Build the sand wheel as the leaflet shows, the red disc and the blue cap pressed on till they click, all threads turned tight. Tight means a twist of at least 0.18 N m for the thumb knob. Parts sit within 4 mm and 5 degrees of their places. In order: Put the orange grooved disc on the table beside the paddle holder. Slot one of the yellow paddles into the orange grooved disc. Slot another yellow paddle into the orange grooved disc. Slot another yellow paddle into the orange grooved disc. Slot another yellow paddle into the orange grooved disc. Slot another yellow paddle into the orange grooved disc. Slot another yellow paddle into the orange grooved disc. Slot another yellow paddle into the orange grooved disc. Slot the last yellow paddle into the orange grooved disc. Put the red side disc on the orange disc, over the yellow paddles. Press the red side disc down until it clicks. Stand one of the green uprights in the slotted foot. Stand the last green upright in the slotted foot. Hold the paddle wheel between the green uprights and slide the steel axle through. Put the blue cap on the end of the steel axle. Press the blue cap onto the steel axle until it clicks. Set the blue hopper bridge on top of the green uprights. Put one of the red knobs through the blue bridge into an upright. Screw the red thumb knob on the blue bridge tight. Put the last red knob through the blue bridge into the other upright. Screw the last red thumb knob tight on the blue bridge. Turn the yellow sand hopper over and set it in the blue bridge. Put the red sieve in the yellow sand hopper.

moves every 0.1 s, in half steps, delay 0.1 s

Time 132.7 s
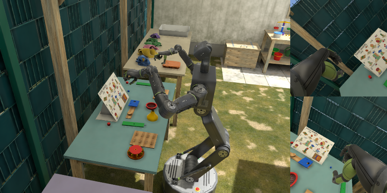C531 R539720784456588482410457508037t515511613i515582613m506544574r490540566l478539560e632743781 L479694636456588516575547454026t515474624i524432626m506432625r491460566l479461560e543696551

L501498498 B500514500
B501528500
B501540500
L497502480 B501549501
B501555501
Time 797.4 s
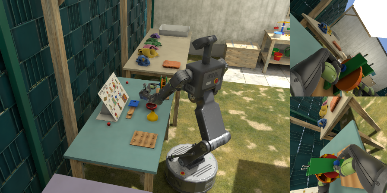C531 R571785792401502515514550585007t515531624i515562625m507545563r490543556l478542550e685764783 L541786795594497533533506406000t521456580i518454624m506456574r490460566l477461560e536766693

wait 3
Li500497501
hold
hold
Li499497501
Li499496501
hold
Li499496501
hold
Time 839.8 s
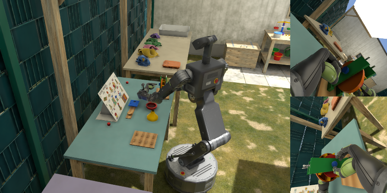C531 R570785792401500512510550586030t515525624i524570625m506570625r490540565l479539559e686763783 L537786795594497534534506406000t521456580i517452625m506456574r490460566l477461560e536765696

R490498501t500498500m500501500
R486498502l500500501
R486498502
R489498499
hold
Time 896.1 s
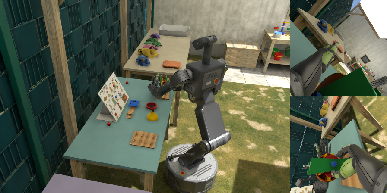C531 R572785792401499512510550586047t515514625i524576626m506578626r490540566l479539560e687763782 L559781821591500541541499409029t556396574i527356597m505347602r483355597l460377585e538760709

R496498499t500504500i500496500m500494500
R498498499t500503500i500496500
Rt500502499m500498499
Rt500512497i499494498m500495498r500501498l500501498
Rt500504499i500498499m500498499r500501500l500500499
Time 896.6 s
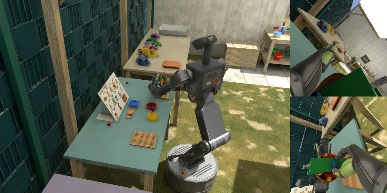C531 R571785792401499512510550586033t515522624i524570626m506571625r490540566l479539560e686763782 L559781821591500541541499409029t556396574i527356597m505347602r483355597l460377585e538760709

R498498499t500509498i500495499m500495499r500500498l500500498
R491498498t500496501i501503501m500502501r500500501l500500501
R485498500i500503501
R484498500
R487496499
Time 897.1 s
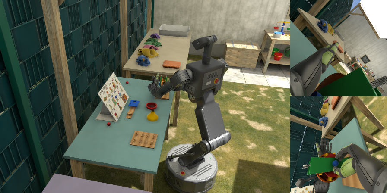C531 R568785793401499512510550586029t515525624i524569625m506569625r490540566l478539559e684764782 L559781821591500541541499409029t556396574i527356597m505347602r483355597l460377585e538760709

hold
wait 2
Rt500504500i500495500m500495500
hold
Ri500495500m500495500
Rt500503501i500494500m500495500
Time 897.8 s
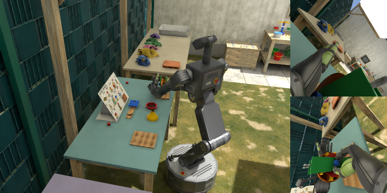C531 R567785793401499512510550586024t515527624i524566626m506566625r490541566l478539560e683764782 L559781821591500541541499409029t556396574i527356597m505347602r483355597l460377585e538760709

Ri500495500m500495500
Rt500503500i500494500m500495500
Rt500505500i500499500m500495500
Rt500502500i500498500m500499500
Rt500507499i499496499m500499499r500500499l501500499
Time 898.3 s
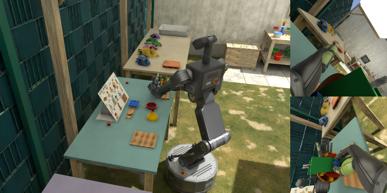C531 R567785793401499512510550586016t515529625i524561626m506560626r490541566l478539560e683764782 L559781821591500541541499409029t556396574i527356597m505347602r483355597l460377585e538760709

Rt500508497i499495498m500498498r500500497l501500497
Rt500506498i499496499
Rr500500497
Ri500496499r500500497l500500498
hold
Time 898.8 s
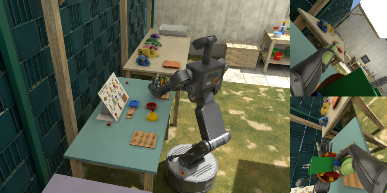C531 R567785793401499512510550586015t515530624i524560626m506560625r490540563l479539557e683764782 L559781821591500541541499409029t556396574i527356597m505347602r483355597l460377585e538760709

Rr500501498l500501498
Rt501506498
Rr499501498l500501499
R501498498
Rt501507499l500500499
R504498499
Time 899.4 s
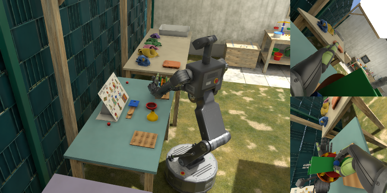C531 R567785793401499512510550586015t515530624i524560626m506560625r490541559l478541554e683764782 L559781821591500541541499409029t556396574i527356597m505347602r483355597l460377585e538760709

R506498498
Rr500501499
R503498497
R503498497i499495498m500497499l500500499
hold
R504498499t502507498r500500499
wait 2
R501498498t502514496i498492498m499494498 L501498498
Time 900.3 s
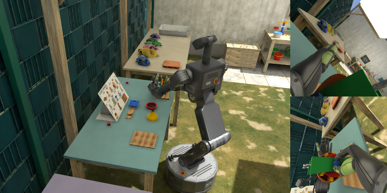C531 R568785793401499512510550586015t516530625i524560626m506560625r490542558l478541552e684764782 L559781821591500541541499409029t556396574i527356597m505347602r483355597l460377585e538760709

R499498498t503524491i497488495m499490495
R498498499t503528489i497485494m499488494l501501500
R496498499t502521493i498488496m500491496l500501499
Rt500506498i500496499m500498499l500500499
Rt499498500i500501500m500502500l500499500
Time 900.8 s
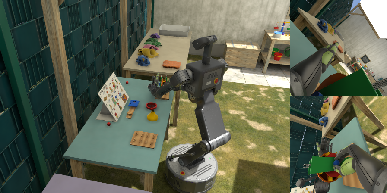C531 R567785793401499512510550586012t516532624i524560625m505559624r490542557l478541552e683764782 L559781821591500541541499409029t556396574i527356597m505347602r483355597l460377585e538760709

Rt499496500i500503500m500504500
Rt500495500i499505500m500506500
Rt500491500i500511500m500510501r500499504l501499503
Rt500494500i500509500
Rt499497500i500505500m501505500
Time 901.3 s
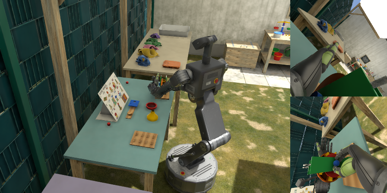C531 R567785793401499512510550586026t516525624i524566626m506566625r490542558l478540553e683764782 L559781821591500541541499409029t556396574i527356597m505347602r483355597l460377585e538760709

Rr500500502l500500502
Rt499501500r500500502
Rr500500502l500500502 L499498498
Rr500500502 L493498498
Rr500500502l501500502 L487496497
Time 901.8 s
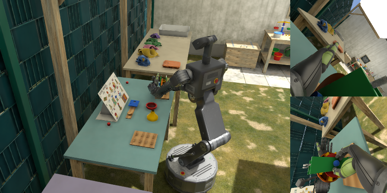C531 R567785793401499512510550586033t515523624i524571626m507571625r490541563l478539556e683764782 L559782821591500541541499409029t556396574i527356597m505347602r483355597l460377585e538760709

Rr500500502 L479496491
Rl500500502 L474496480500502500500
R508498498r500499501 L475494459
R515496496r500499501l500500501 L478492442500502500500
R529492494 L481492429500504500500
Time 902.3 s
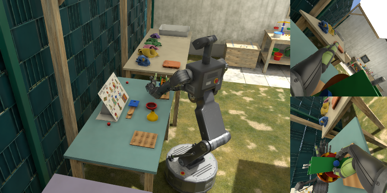C531 R567785793401499512510550586033t515523624i524571626m507571625r490541565l478539559e683764782 L553781817592500540540499408029t556396574i527356597m505347602r483355597l460377585e534759705

R542488493e533486508 L484490426
R544486494 L485490429502504501500
R540484494 L487490435502504501500
R524490496 L491492451500504500500
R508496498 L496496468
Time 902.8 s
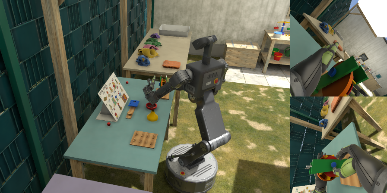C531 R577782791401500512510550586033t515523624i524571626m507571625r490540566l478539559e692761783 L548779798593501538538501407029t556396574i527356597m505347602r483355597l460377585e526760686

L498498486
R500498500
hold
hold
R512488497 L484486500
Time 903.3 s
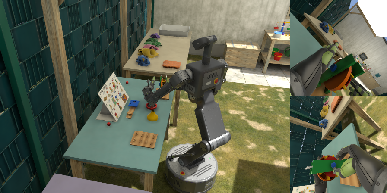C531 R578782791401499512510550586033t515523624i524571626m507571625r490540566l478539559e693761783 L548779794593501537537500407029t556396574i527356597m505347602r483355597l460377585e524759683

R522478496 L461474502
R524476496 L439460506
R522478496 L427452507
R514486498 L436456507
R506494498 L453470504
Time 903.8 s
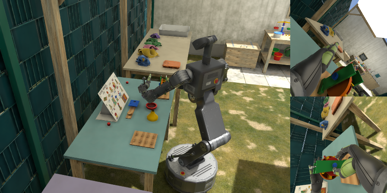C531 R583777791401500512510550586033t515523624i524571626m507571625r490540566l478539559e697758784 L535771796593501537537500407029t556396574i527357597m505347602r483355597l460377585e520754685

L478484502
L494492500
hold
hold
Lt503502501i500502501
Lt518519512i499510510m500506506r500509509l500501502
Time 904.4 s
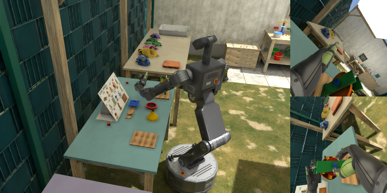C531 R583777791401499512510550586033t515523624i524571626m507571625r490540566l478539559e698758784 L529767796593501537537500407029t556396574i527357597m505347602r483355597l460377585e518751687

Lt521548530i499519517m501521516r502548524l502517513
Lt500576544i498527521m502533520r505591505l511560516
Lt457590540i498526517m502539516r507590465l517580486
Lt442572521i498520510m501527508r506554446l515561460
Lt458543505l511525463
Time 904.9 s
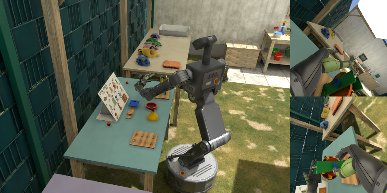C531 R583777791401499512510550586033t515523624i524571626m507571625r490540566l478539559e698758784 L529767796593500537537500407081t551483624i524387621m506386624r489454591l470452591e518751687

Lt482520497l505502484
Lt491507498l502500494
Ll501499496
L500498494503504503500t495498500i500502501m500503500
L498502486508508508500
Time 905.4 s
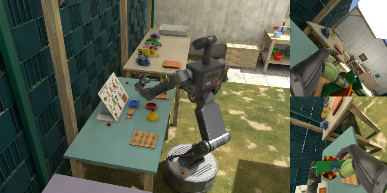C531 R583777791401499512510550586033t515523624i524571626m507571625r490540566l478539559e698758784 L529768796593501536536500407096t516512623i523395624m506394625r490459566l479461560e518751687

L495508474512514515500
L491512459519524524500
L488514449525530531500
L487518445526534534500
L488520441526536534500
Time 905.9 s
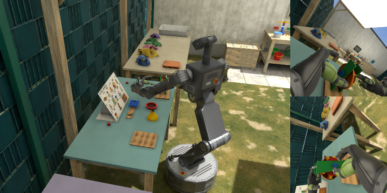C531 R583777791401499512510550586033t515523624i524571626m507571625r490540566l478539559e698758784 L527772786597516519515521404096t515510623i523397625m506396625r490459566l479461560e518750691

L488518439528536534500
L490518440528536536500
L490518440528536536500
L492518440528536536500
L492518440526536536500
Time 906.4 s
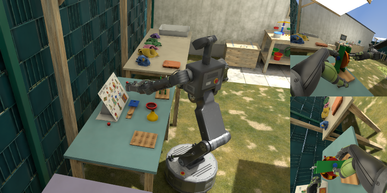C531 R583777791401499512510550586033t515523624i524571626m507571625r490540566l478539559e698758784 L522779769589546495473544414096t515510623i523397625m506396625r490459566l479461560e517744699

L492518438526534536500
L493518436528536536500
L493520436528536534500
L494520438526534534500
L494520438526534534500
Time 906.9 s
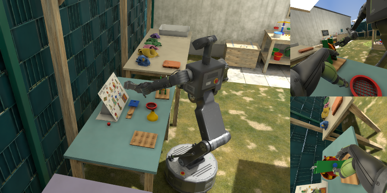C531 R583777790401499512510550586033t515523624i524571626m507571625r490540566l478539559e698758784 L519786752565575485433546442096t515510623i523397625m506396625r490459566l479461560e512740693

L492518438528536536500
L479518446526536534500
L462518458523538533500
L439516473523540533500
L418514487521540534500
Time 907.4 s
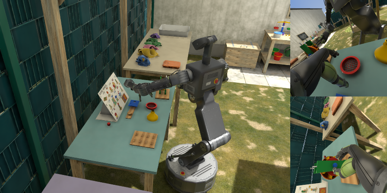C531 R583777790401499512510550586033t515523624i524571626m507571625r490540566l478539559e698758784 L510793738531594489406529481096t515510623i523397625m506396625r490459566l479461560e508736681

L410512497519540532500
L411512499517538531500
L425510499514532527500
L448506497510524520500
L470502498505514511500
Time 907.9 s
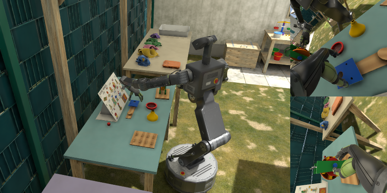C531 R583777791401499512510550586033t515523624i524571626m507571625r490540566l478539559e698758784 L486797737503600499401503516096t515510623i523397625m506396625r490459566l479461560e507730691

L490498501
L500496500501500502500
hold
hold
L504508499
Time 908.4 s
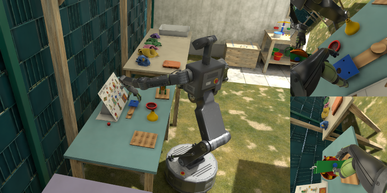C531 R583777790401499512510550586033t515523624i524571626m507571625r490540566l478539559e698758784 L484797737500600501402500520096t515510623i523397625m506396625r490459566l479461560e508729693

L506520500
L506530500
L506532500
L504528499
L502518499
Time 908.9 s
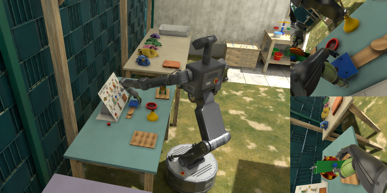C531 R583777791401499512510550586033t515523624i524571626m507571625r490540566l478539559e698758784 L484804737500600500402500520096t515510623i523397625m506396625r490459566l479461560e510732697

L502506499
L504500499
hold
hold
hold
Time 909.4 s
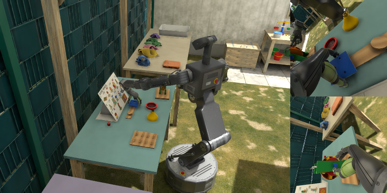C531 R583777791401499512510550586033t515523624i524571626m507571625r490540566l478539559e698758784 L484806737500600500402500520096t515510623i523397625m506396625r490459566l479461560e511733699

hold
hold
L504496501
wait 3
Lt500491501i500507501m500505500
hold
Lm500505500
Lt500495500i500503500m500505500
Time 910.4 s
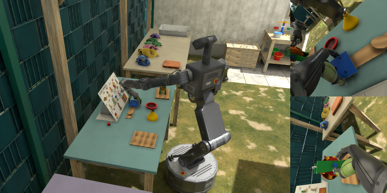C531 R583777791401499512510550586033t515523624i524571626m507571625r490540566l478539559e698758784 L484806738500600500402500520087t515503624i523402626m506400625r490459566l479461560e511733699

Lt500495500i500503500m500505500
Lt501500500i500498500m500505500
Lt500495501i500501500m500502500
Lt500485501i500506501m500505500r500500497l500500498
Lt500475500i500511501m500509500l500500497
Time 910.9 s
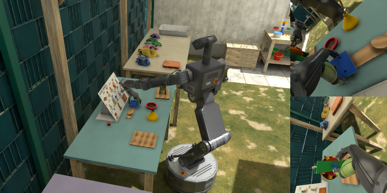C531 R583777791401499512510550586033t515523624i524571626m507571625r490540566l478539559e698758784 L484806738500600500402500520082t515501624i523403626m506405625r490459566l479461560e511733699

Lt501474499i500511501m500512500
Li499512501r500500497l501500497
hold
Lm500513499r499500497l501499498
Lr499500497l500500498
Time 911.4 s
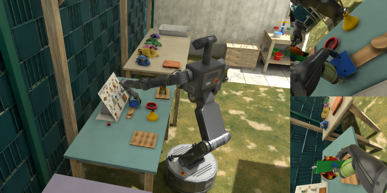C531 R583777791401499512510550586033t515523624i524571626m507571625r490540566l478539559e698758784 L484806738500600500402500520078t515498625i523404626m507404625r491460562l479461556e511733699

L502492499
L502482499r500499497l500500498
L501464498
L503442497
L503434497r500499498l500499498
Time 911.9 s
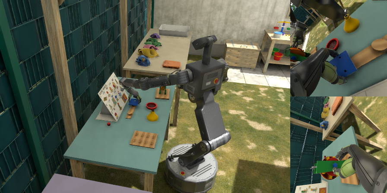C531 R583777791401499512510550586033t515523624i524571626m507571625r490540566l478539559e698758784 L484801738500600500402500520078t515498625i523404626m507405625r490459558l479460553e509732696

L504442499
L504462499
L502482499r500498499l500499499
hold
hold
